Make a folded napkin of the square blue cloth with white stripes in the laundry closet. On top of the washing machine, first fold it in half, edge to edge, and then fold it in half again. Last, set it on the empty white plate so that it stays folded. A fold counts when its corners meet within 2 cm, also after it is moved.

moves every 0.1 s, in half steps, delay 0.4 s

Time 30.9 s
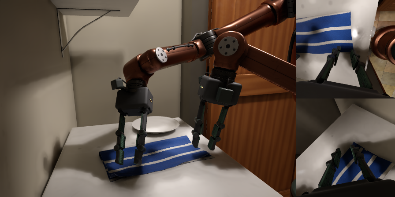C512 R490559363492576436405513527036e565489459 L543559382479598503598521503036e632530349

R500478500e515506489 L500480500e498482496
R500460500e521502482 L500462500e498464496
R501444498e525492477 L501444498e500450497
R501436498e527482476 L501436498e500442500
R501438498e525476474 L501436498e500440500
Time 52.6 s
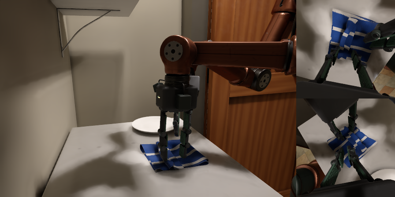C512 R530557394483582446403496524014e623525460 L519563376496600499596504528044e607492353

hold
hold
hold
R500502500 L497502500499498504500
R500504500 L494504500498494509500
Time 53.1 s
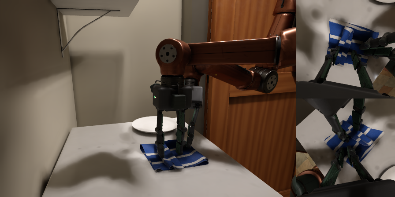C512 R531565394482582446405500532014e626526459 L518564381497600499596503528044e605489357

L484504497496494510500
L474502493496496510500
L461496490497498513500
L452494487495500517500
L449492485493500523500
L446490482490500526500
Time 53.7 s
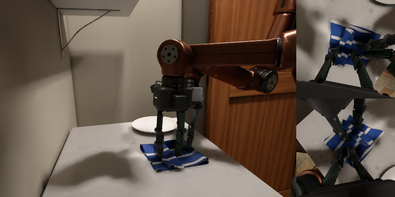C512 R531565393482582446405500532014e626526459 L517565381493600498595507531044e606490357

L445492484491500529500
L447494485490500526500
L449498485491500522500
L458498487495500514500
L471498491
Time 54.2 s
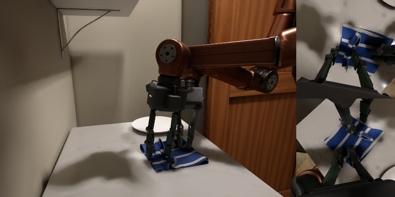C512 R531565394482582446405500532014e626526459 L508563378481598494593520530044e605489356

L484500494499500504500
hold
hold
hold
hold
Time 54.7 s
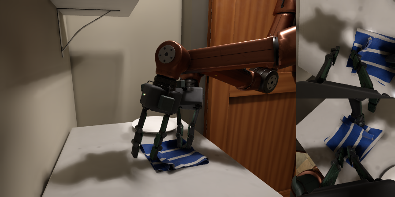C512 R531565394482582446405500532014e626526459 L500563376470595490590532529044e603487357

R497478503503490503509 L508482494503500497492e504514474
R495456506506478505500 L516466482507500495500e506524460
R482440505511466509500 L526460470509500489500
R468440503515458510500 L533468462512500486500
R452452497516454512500 L538478459512498484500
R438464498516454512500e394450503 L541488459513498482500
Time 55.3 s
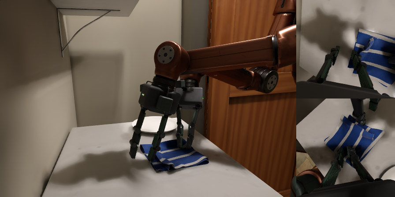C512 R531564394483583446405500530015e624525460 L499562376469595490590532529042e604488355

R429478499516452512500 L543494466513498482500
R428488503516454512500 L545498470513500482500
R427494510516454512500 L547504480513500482500
R429500514515456510500 L546510484512502484500
R440510511513464509500 L542522492509500484500
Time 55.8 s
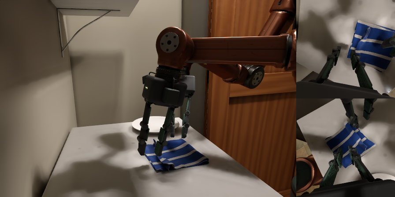C512 R523555394491587451400491502023e606517462 L506557369478598497592522532036e606493347

R455524503509474508500 L532532494506500487500
R476534494506484505500 L521536497505500491500
R489540491 L514536499
R498530490 L506526500
R500518494 L503514500
